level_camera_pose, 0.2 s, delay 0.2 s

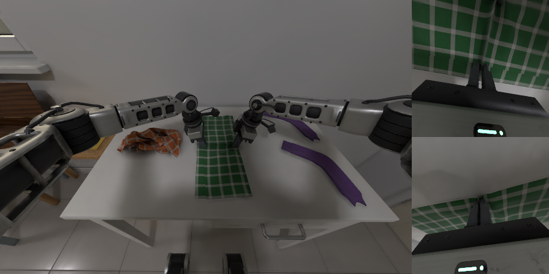R 126 436 395, -26 97 1, -2 1 -100, 3. L -10 436 396, 27 96 0, -1 0 -100, 8. Base. Head 0 45. Camera 593, 0 70 71, 100 0 0
R531609349474597501498501400003 L498609349527596500499500400008 B500500500 E500500

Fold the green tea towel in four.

R532597348474597500498500400004 L497597348526597500499500400008 E500499
